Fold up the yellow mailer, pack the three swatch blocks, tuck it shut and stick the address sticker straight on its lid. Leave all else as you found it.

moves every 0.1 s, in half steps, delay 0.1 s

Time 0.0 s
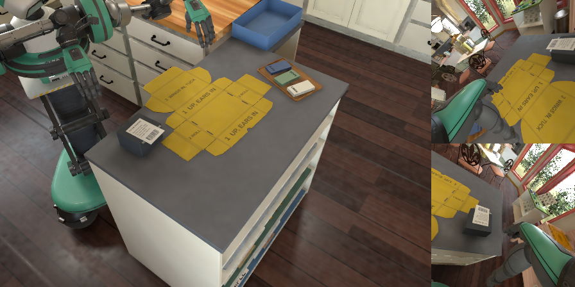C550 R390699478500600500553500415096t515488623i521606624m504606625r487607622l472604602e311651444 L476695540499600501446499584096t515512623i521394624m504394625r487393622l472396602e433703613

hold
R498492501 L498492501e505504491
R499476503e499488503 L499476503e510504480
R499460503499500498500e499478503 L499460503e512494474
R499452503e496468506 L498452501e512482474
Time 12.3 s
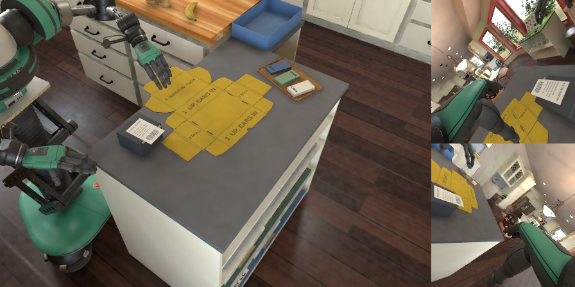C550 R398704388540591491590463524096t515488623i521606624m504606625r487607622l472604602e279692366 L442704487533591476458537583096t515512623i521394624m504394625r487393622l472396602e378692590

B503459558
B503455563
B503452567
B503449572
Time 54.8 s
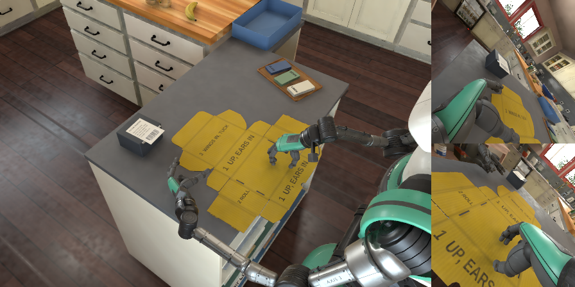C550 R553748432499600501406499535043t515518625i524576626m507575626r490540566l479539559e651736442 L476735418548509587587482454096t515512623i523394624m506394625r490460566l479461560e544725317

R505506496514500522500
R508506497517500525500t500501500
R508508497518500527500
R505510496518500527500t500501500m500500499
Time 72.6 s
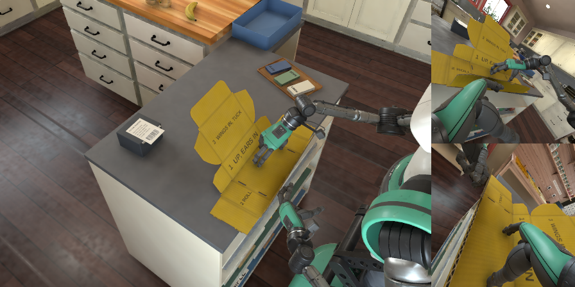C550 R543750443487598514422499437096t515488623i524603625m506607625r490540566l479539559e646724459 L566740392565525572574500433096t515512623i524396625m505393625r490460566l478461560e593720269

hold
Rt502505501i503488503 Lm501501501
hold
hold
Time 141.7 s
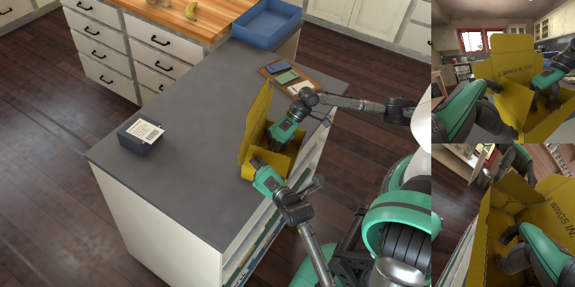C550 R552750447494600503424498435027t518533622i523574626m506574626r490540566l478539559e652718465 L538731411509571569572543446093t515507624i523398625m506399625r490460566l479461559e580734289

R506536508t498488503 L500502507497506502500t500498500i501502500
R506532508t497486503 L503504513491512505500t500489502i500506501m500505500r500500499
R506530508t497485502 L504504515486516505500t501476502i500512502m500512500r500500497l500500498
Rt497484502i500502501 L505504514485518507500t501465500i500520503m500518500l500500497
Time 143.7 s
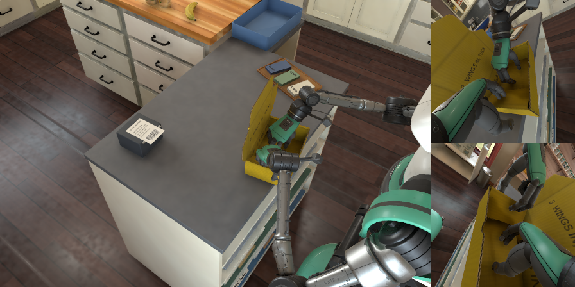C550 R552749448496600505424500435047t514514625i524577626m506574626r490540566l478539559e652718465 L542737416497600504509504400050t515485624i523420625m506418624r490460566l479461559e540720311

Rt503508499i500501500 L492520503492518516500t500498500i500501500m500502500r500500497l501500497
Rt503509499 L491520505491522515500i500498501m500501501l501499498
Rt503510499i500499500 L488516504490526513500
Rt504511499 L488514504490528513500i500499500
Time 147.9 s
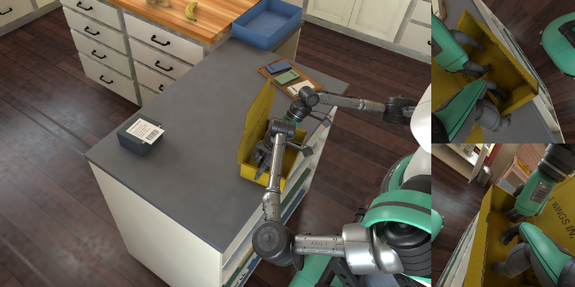C550 R552749448496600505423501436046t515514625i524575625m506574626r490540566l478539559e652718465 L532744417454578458473443423036t515476624i524425625m506426625r490460562l479460557e532708340

Rt500509499 L510504500500492500500t502495499i499505499m500504499l500500499
Rt500510499 L511502501500492500500t503493499i499506499r500499499
Rt500511499 L510502503500492500500t503491498
Rt501512499i499499500 L510502503500492500500t504490499m500504500l500500499
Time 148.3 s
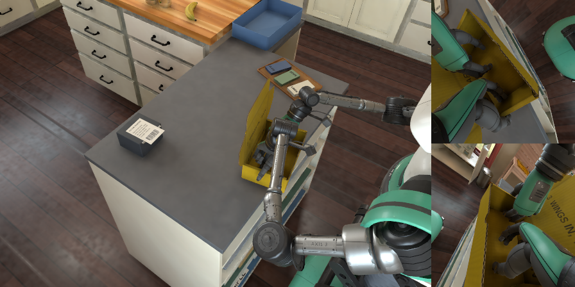C550 R552749448496600504424500435046t515514625i525575626m506574626r490540566l478539559e652718465 L534744416457579455478443421033t514476624i523428625m506428624r490459562l478460556e533709340

Rt501513498 L512502503500492500500t504490498i500505499r500500499
Rt501512499i498499500 L514504502499490498500t504489498i500506499m500505499r500500498l500500499
Rt502512499 L515504503497492500500t505488497m500506498l501500498
L511504504498494501500t505487497i500506499
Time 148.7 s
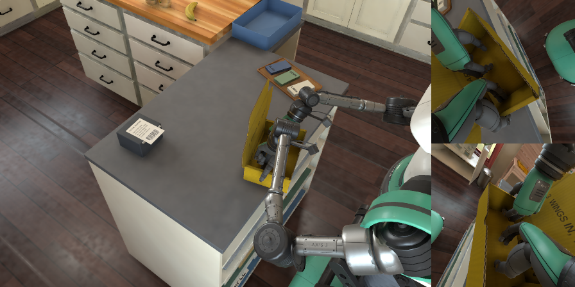C550 R553750447496600504424500435039t513520624i525573625m506574626r490540566l478539559e652718465 L535744415461579453483443419031t514474623i523429625m506428625r490459560l478460555e533710340

Rt504508499i498501501 Lt505487497m499506499
Rt504505500i498502501 L501502504t504487497i499506499
Rt504503500i498503501 L499502506497502500500t504486497i499507499m500505499
Rt504502500i498504501 L496502505t504486497m500506498
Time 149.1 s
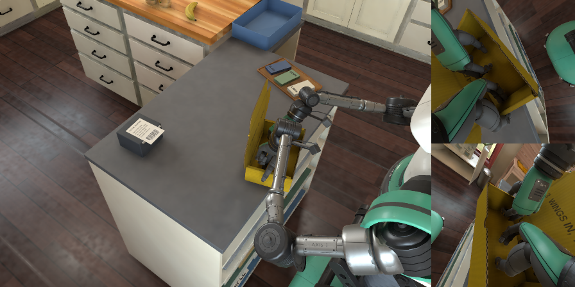C550 R553750447496600504424499435033t514525623i524572625m506574626r490540566l478539559e652718465 L536744414461579452484443419026t515471622i523431625m506430624r490459559l479460554e533710340

Rt504500500 Lt504486497i499507499m500506498
Rt505499501i498505501 L496502505t504483496i499510498m500508498r499499499l500499500
Rt505498501 L496504505498502501500t503483495m500508498
Rt505497501i499505501 L495504506t503482494i499510497m500509497
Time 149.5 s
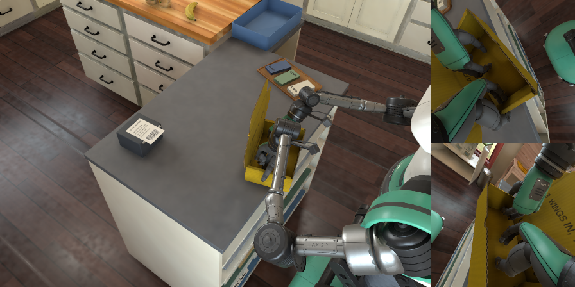C550 R552750448495600504424499435034t514525623i523573625m506574626r490540566l478539559e652718465 L536744414461579452483443420020t516468622i523433625m506433624r490458559l479459554e533710340

Rt504496501 L495504506t502482494l500500499
Rt504495501i500504501 L495504506500502500500t502482495i499509498m500508498
Rt504495502 Lt501482494i499509497m499509497r500500499
Rt504494502i501504502 L495504506t501481494i499510497
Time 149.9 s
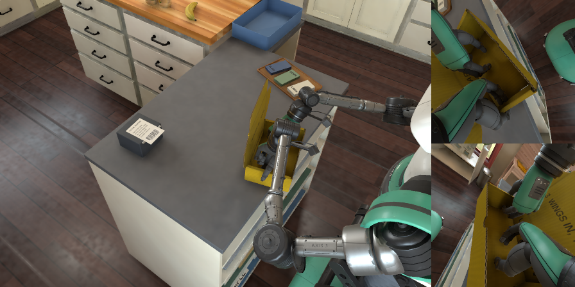C550 R552750448495600505424499435035t515524623i522574625m506574626r490540566l478539559e652718465 L535744414460579454481444419014t517465622i523436624m507436623r490458559l478459553e533710339

Rt504493502 Lt501480493m499510496r500499499
Rt504491502 Li499511497m500511496
Ri502505501 Lt502479492i499511496l500499499
Rt503490501i502506500 Lt502478491i498512496m499512495r500500499
Rt503489501i502506500 L495504504502500499500
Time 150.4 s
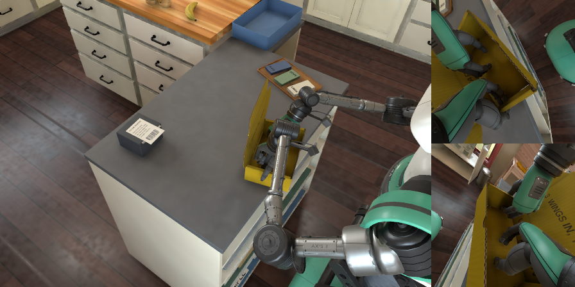C550 R552749448495600505424499435035t516524624i523573626m506574626r490540566l478539559e652718465 L535744414460580455481444419014t517465622i524437624m506436623r490457557l478459552e533710338

Rt502488501i502506500 L494504502514504495500t500481494i498510497m499511496
Rt502487501 L493504500523506490500t500485495m500510496r500499499
Rt502486501i502506501 L494504499527506489500t500487496i499509497m500508496l501500499
Rt502486501 L494504499527506489500t500486496i499511497m500510497
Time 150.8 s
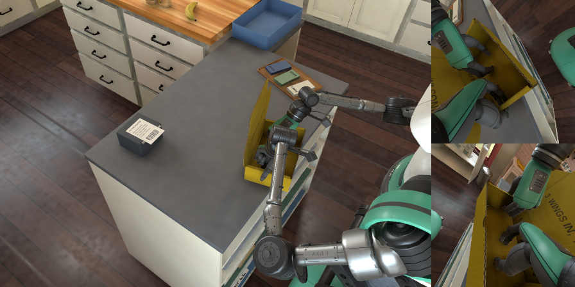C550 R552749448495600505424500435037t516522624i524575625m506574626r490540566l478539559e652718465 L535744414463587468475457413009t517462621i523438624m506438623r490457557l478458552e532711332

Rt501487501 L494504499529508488500t500487496
L493504498529508488500
Rt499491501 L493506498529508488500t500485495i499510497m500508497
Rt498493501i501503501 L493506498530508487500
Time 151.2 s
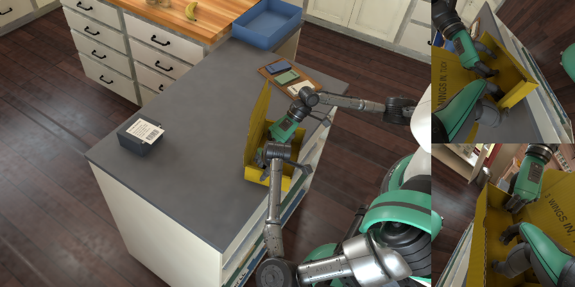C550 R552749448496600505424500436044t518516624i524576626m506574626r490540566l478539559e652718465 L535744414470595489467479408005t516461622i523440624m506441623r490457556l478458551e533714320

L493506498530508487500t500487496m500508497
Rt497496501 L493510498524506489500t500487495i499510496m500509496
Rt497497501 L494516499514504495500
Rt496498500i501503500 L496522501
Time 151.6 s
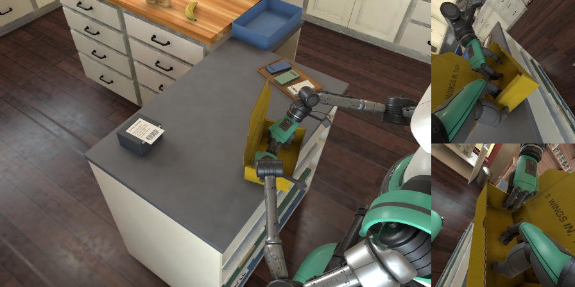C550 R552749448496600505423500436045t517515625i524575626m506574626r490540566l478539559e652718465 L535745414478597509461500408004t516459621i523440625m507440623r490457556l478458551e536715308

Rt496499500i501502500 L496528501500500497500
L496534501502500496500
Rt495500500i502501500 L494538499t502484494i498510497m499507498
Rt496501500i501500500 L494542499
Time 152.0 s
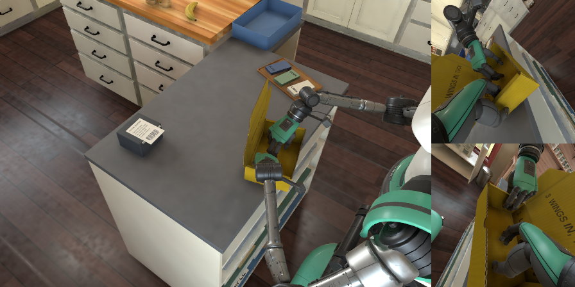C550 R553749448496600505423500436045t516516625i524577625m506574626r490540566l478539559e652718465 L535745414478597513461504408004t516461622i523441624m507442623r490456555l478458551e537715306

Rt496501500
Rt496502500i501499500 L494540499496500495500t501492497i500504498m500504498
Ri501498500 Lt501500500i501500500m501500500
Rt497503500i501498501 Lt500501500i500499500m500499500
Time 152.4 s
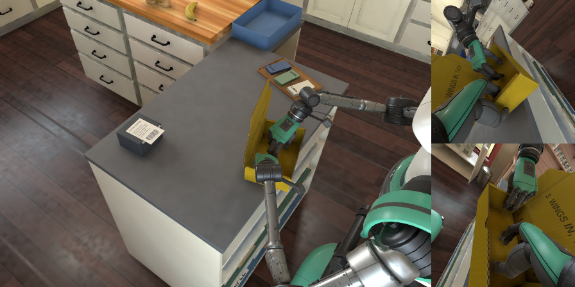C550 R553749448496600505423500436044t514516624i524577625m506574626r490540566l478539559e652718465 L535746414478597514460504408005t516462622i523441624m506442623r490456555l478458551e537716305

Rt498503500i500497501 Lt500501500i500498500m500498500
Lt500501500i500497500m500497500r500500501
Rt500504500i500496500 Li500497500m500497500
Ri500496500
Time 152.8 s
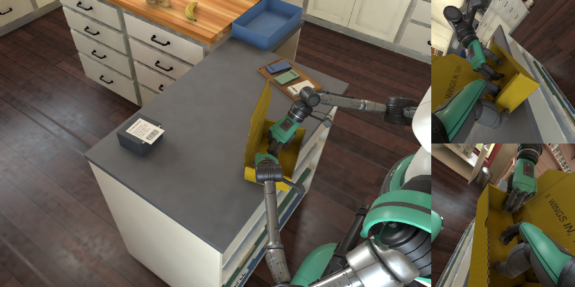C550 R553749448495600505423499436044t513517624i524577626m506574626r490540566l478539559e652718465 L535746414478596514460504408011t516465622i523439624m507439623r490456554l478458550e537716305

Rt501505500 Lt500500499
Rt502505500i499495500 Lr500499502
Rt502506500
Ri499494500
Rt503507500 Lr499499503
Ri499494499
Rt503507500i499493499
Rt504507500
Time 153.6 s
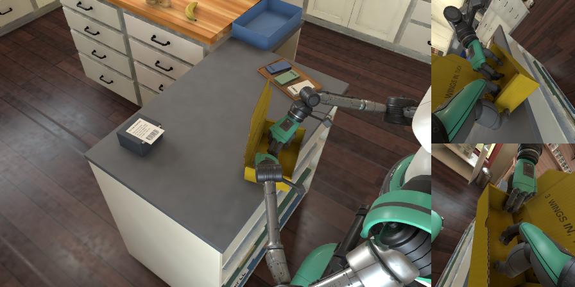C550 R553749448495600505424499435042t513518625i524576626m506574626r490540566l478539559e652718465 L535746414477596514460504408012t516465622i523438624m507438623r490456555l478458550e537716305

hold
Ri499493499 Lr500499503
Rt505507499i499493499 L495540496
L495544496
Rt505507499 L495548496r500499504
L495550496
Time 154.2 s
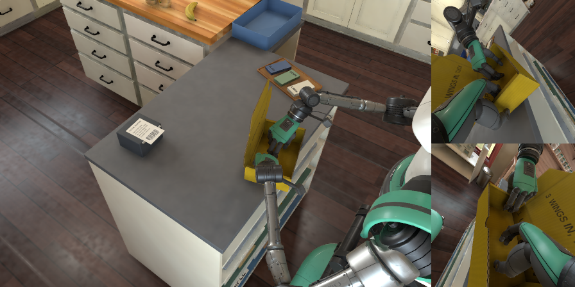C550 R553749448496600505424500435041t513518624i524574625m506574626r490540566l478539559e652718465 L535746414477596515460505408012t516465622i523438624m507438623r490456555l478458551e538716305

R494504505499500498500t506508500 L494504505499500498500
hold
Ri500496500 Lt500501501r500500502
Ri501503501 L500504500r500501501l500500501
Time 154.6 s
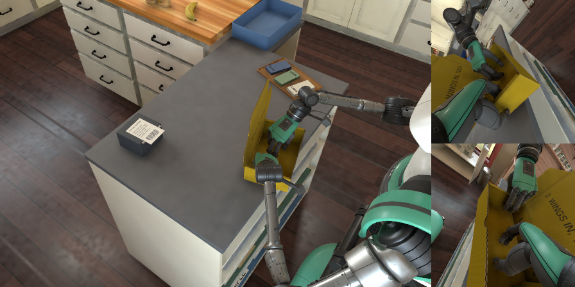C550 R552749448496600505424500435034t518523624i523569625m506574626r490540566l478539559e651718465 L534746415477596515460505408013t516466622i523438624m507438623r490455558l478458551e537716305

Rt499502500i501505501
R499502498t499500500 L502500499498494497500t499506502i500501501m500501502r500504509l501503509
R499496498t499499500i500504500 L504494495495486494500r500504508
R500490500t498498500i500504500 L502492493496486495500i500502501m500502502
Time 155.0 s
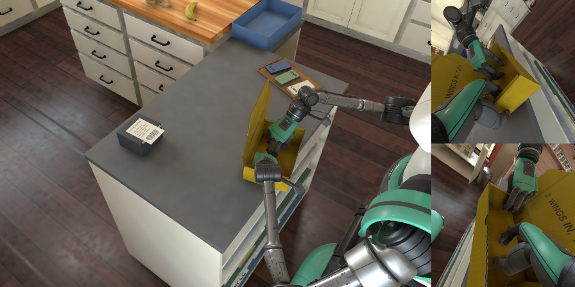C550 R552749448496600505424500435034t518524624i524572625m506574626r490540566l478539559e651718465 L534745415478596514462504408015t515468623i523438625m507438624r490457560l479460553e537716305

R501486502t498497500i500502500 L502498496498492497500i500504500m500504500
R500490500t498496500 Li500505500m500505500
R500496500i500499500 Li500505500m500501500
L500500500i500505500m500499500
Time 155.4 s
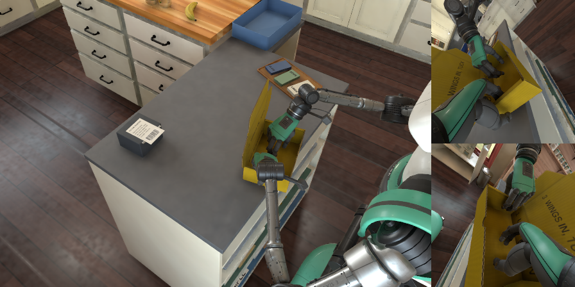C550 R552747448496600505424500435039t516521624i524575625m506574626r490540566l478539559e651718466 L535744414479597510468503405016t515472624i523442625m507441625r490460566l479461560e537716305

Li500505500
R497502502 L491500502500504500500t500498500i500504500m500501500
R491502505500504500500 L478500504500512500500t501489498i499504498m499506498r500500499l500499499
R486500505 L469500506500516500500t502477493i498509495m499512495r500500497l500500498
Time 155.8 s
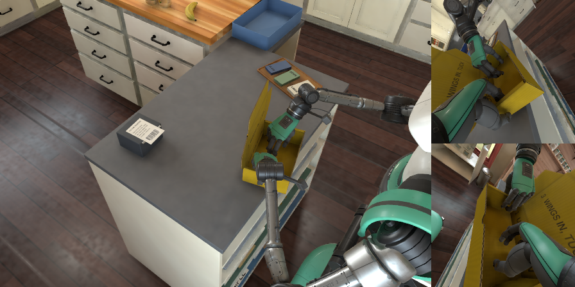C550 R552747448496600505424500435040t515519624i524574625m506574626r490540566l478539559e651717466 L534744414479597510467503406013t515472624i524447626m507441625r490460566l479461560e537716306

R485500507500504500500 L466500506500518500500t504467486i497515492m499516492l501500497
R486500508500504500500 L466500506500518500500t504468485i496518491m499514492r500500497l501500497
R486500508500506500500 L466500506500518500500t504468485m498514493r500500497
R485500507 L466500506500518500500i493515493r500500497l500500497
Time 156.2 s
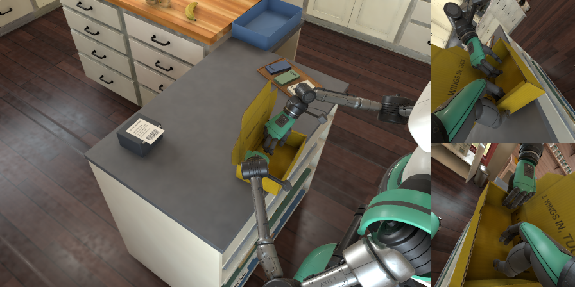C550 R549747450496600505422500438040t515519624i524574625m506574626r490540566l478539559e649717466 L527744415481597513455503411003t515466624i527449624m508446624r490460563l479461557e535714308

R485502507501504502500 L466500506500518500500i495517492r500500497
R489508506501504502500 L472500504500514500500t502483494i499509496m497508496r500500499l500500499
R497518502 Lt500501500i501501499m500500499r500500502l500500502
R501526502 Li499500499m500499499r500500502
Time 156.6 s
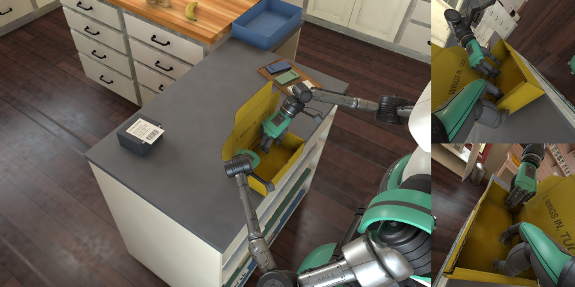C550 R545747451496600505420500441039t515520624i524574625m506574626r490540566l478539559e646717465 L520744417483597515444503417004t515466623i524448625m509446624r490460560l479461554e533712312

R502526503 Lt499502500i500500499m501499499
R504522505t499498500 Lt500502500i500500499m500499499
R504530505 Lt500503500i500499499
R504532505499500498500 Lt500508500i501489499m501491500r500500502l500500501
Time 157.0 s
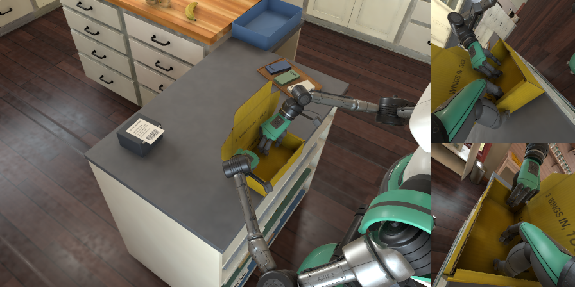C550 R545749451496600506419500441039t515520624i524574625m506574626r490540566l478539559e646718465 L520744416483597516444503418009t515468623i524444625m510443624r490460562l479461556e533712312

Lt500509501i501485500m499486501l500500502
Ri500502501 Lt500505500i499487500m497487501r500500502
Lt500502501i499495501m497496501r500500502l500500502
Li499501501r500500502
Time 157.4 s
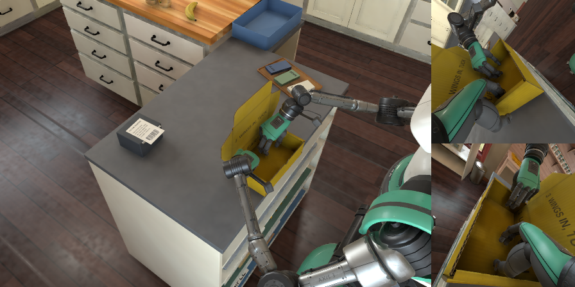C550 R545749451496600506419500441039t515519624i524573625m506574626r490540566l478539559e646718464 L520744416482597515444503417031t515476624i525430625m509430625r490460564l478461558e533712312

Ri500503501 L500498500t500506500i500496500m499496500
L504494492498502501500t500511500i500489500m499489500r500500501
L507490487497504502500t501511500i500489500m500489500
Ri500504501 L508488484494504502500m500493500
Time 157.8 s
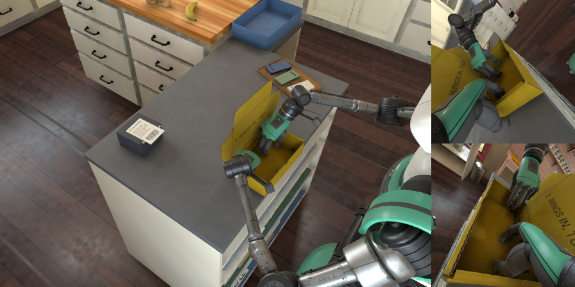C550 R545749451496600505419500441039t515519624i523573625m506574626r490540566l478539559e646718464 L521743415482597515443503418042t514481624i524425625m506424625r490460566l478461559e533712311

L505468484496500501500t500503500
L497430482499496498500i500499500
Ri501505501 L485414481507496492500
L479422483517500482500
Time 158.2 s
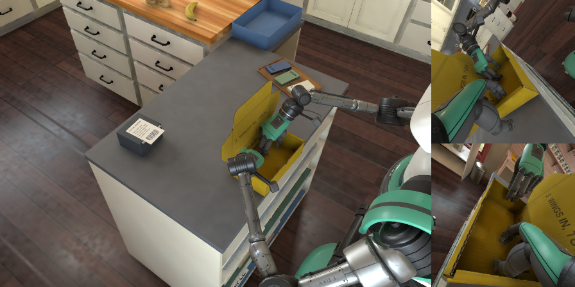C550 R545749451496600505419500441039t515519624i523573625m506574626r490540566l478539559e646718464 L522735410481597513443500418055t515488625i524418625m506418625r490460566l478461559e531709308

Rt499499501 L477440487520502474500
Ri501505501 L478456491524504472500
Ri501506501 L478466494525504473500
L478468494525504473500
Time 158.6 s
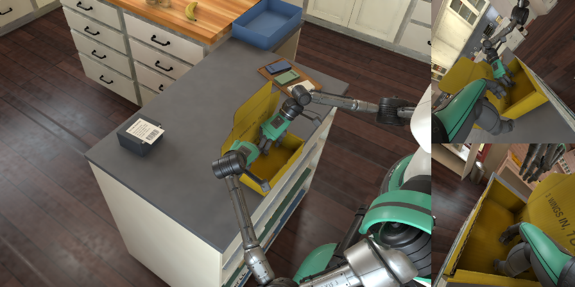C550 R545749451496600506419500441039t515520624i524574625m506574626r490540566l478539559e646718464 L519720407497596528444522420056t515488625i524418625m506417625r490460566l478461559e531707304

L478470494524504472500
Ri500505501 L478470494524504472500
L479470496525504473500
Rt499497500 L479472496525504473500
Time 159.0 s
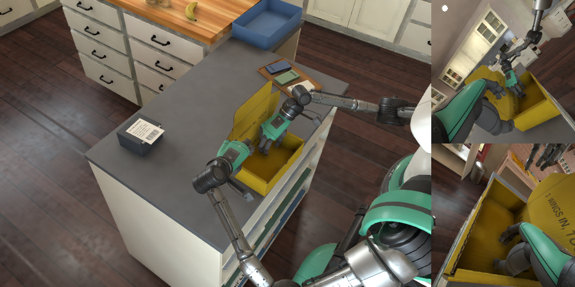C550 R545749451496600506419500441039t515520625i524574625m506574626r490540566l478539559e646718465 L515712406517587545449547428056t515488625i524418625m506417625r490460566l478461559e533710304

L478472494525504473500
L478472494523504474500
L481472495523506474500
Rt499497501i501506501 L480472497525506473500e505510519
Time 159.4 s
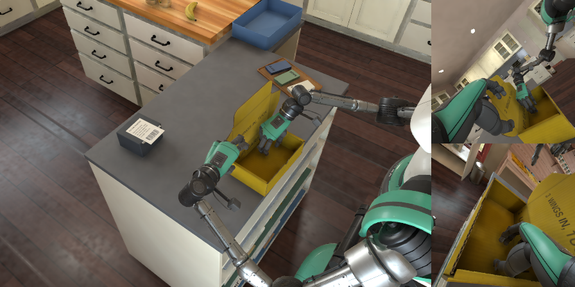C550 R545749451496600505419500441039t515520624i523573625m506574626r490540566l478539559e646718464 L512705404535572560459569441056t515488625i524418625m506417625r490460566l478461559e535714307

Ri501507501 L484478499519504478500
hold
Rt498496500 L495500504500500497500
hold
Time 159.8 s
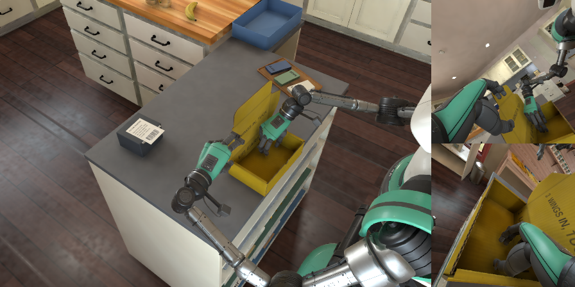C550 R545749451496600506419500441039t515520625i524574625m506574626r490540566l478539559e646718464 L510699404546558567468582452056t515488625i524418625m506417625r490460566l478461559e536715310

hold
L493498518499498486500
Ri500508501 L489492531497496470500
L486488538498494464500
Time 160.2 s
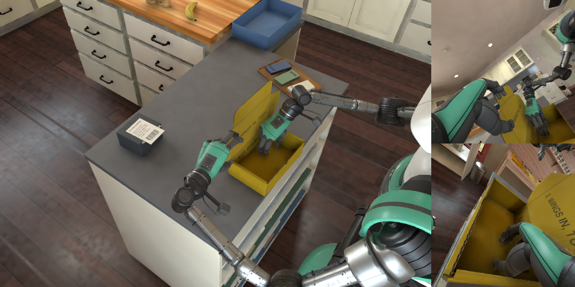C550 R545749451496600505419500441039t515519624i524573625m506574626r490540566l478539559e646718464 L509698405550554568475584451056t515488625i524418625m506417625r490460566l478461559e536715311

L485488537498494464500
L484490535498494464500
Ri501509501 L484490535498494464500
L487490535498494464500
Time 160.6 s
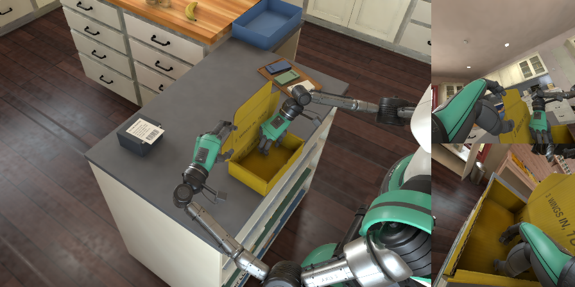C550 R545749451496600505419500441039t515519624i523573625m506574626r490540566l478539559e646718464 L507695413560541569501586449056t515488625i524418625m506417625r490460566l478461559e536717317

L488490537498494464500
L488490537499494466500
Ri501510501 L489492539497494467500
L501500547497494470500e510510513
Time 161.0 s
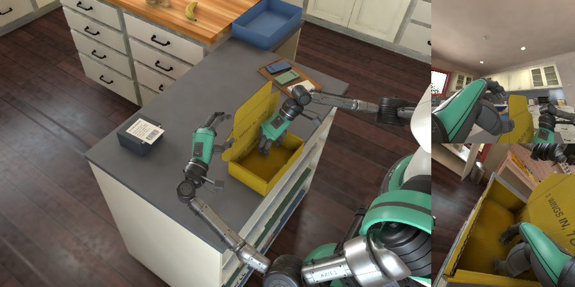C550 R545749451496600505419500441039t515520624i523573625m506574626r490540566l478539559e646718464 L505691420566525571525582448056t515488625i524418625m506417625r490460566l478461559e538719321

Rt499496501 L514510557499494473500e515516516
L529524564499496483500
L538532559499498496500
L527524538509500511500
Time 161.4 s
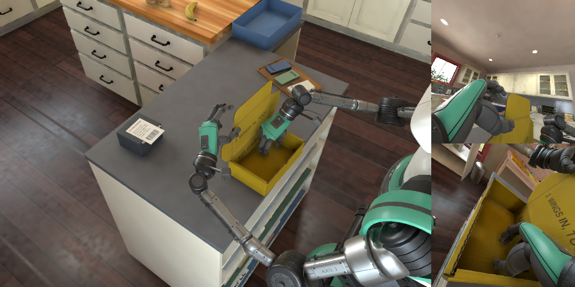C550 R545749451496600506419500441039t515520624i524574625m506574626r490540566l478539559e646718464 L510694432567515573539576448056t515488625i524418625m506417625r490460566l478461559e540722326

Ri501510501 L507512515517500525500
Rt498494500 L497504502520498530500
L496504501522498531500
L497504502522500531500
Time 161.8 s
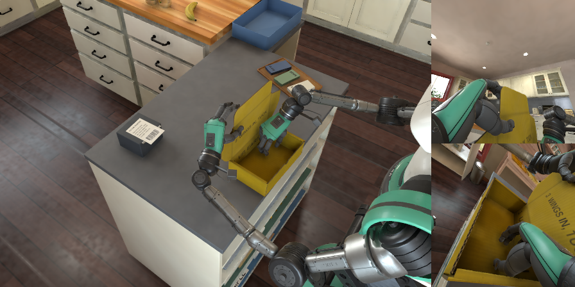C550 R545749451496600506419500441039t515520624i524574625m506574626r490540566l478539559e646718465 L513696434563517575525588459056t515488625i524418625m506417625r490460566l478461559e543723332

L500504503520500530500
L500504500517498525500
Rt498494501 L502504499514498522500
Ri502511501 L502504499513498520500
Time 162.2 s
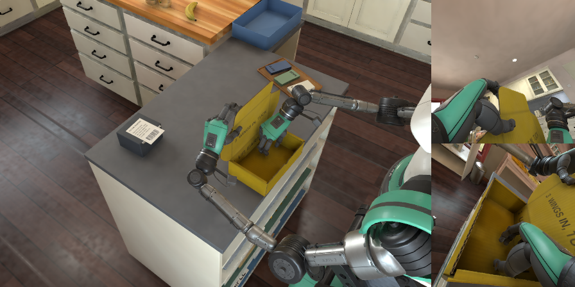C550 R545749451496600506419500441039t515520624i524574625m506574626r490540566l478539559e646718464 L513696434559519579506596472056t518488625i523417625m506417625r490460566l478461559e543722336

L502504499513498520500t496501499e497496500
Rt498493500 L502506499513498520500t494501499
L502506499513498520500
L502506499511498521500t492502499i501502500
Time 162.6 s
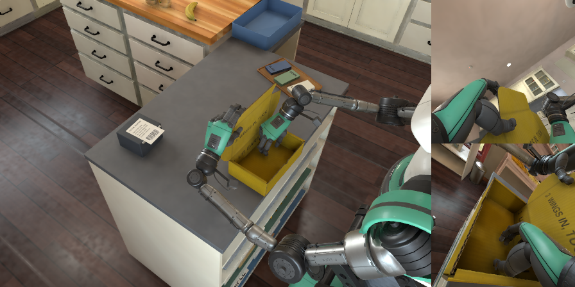C550 R545749451496600506419500441040t515520624i524575625m506574626r490540566l478539559e646718464 L514696433554519582492598482055t520488624i523417625m506417625r490460566l478461559e543722336

L502508499511498521500t491502500
L500508497513498520500t490503500
Ri501509501 L499510498513498520500t489503499i502502500
L499510498511496521500t488504499
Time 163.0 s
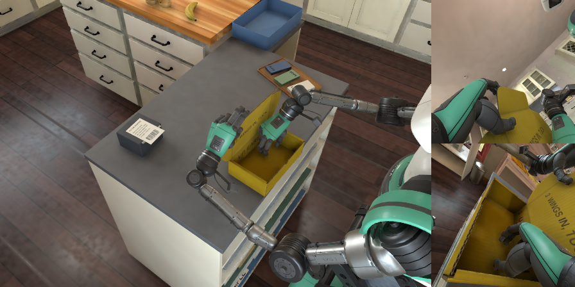C550 R545749451496600505419500441040t515519624i524575625m506574626r490540566l478539559e646718464 L516697431550519585479597491054t520486624i523417625m506417625r490460566l478461559e544723337

L499512498511496521500t487506499
L500516497514496525500t487507499i502502500
L502520496518496529500t487508499
L502524496516496531500t487509499
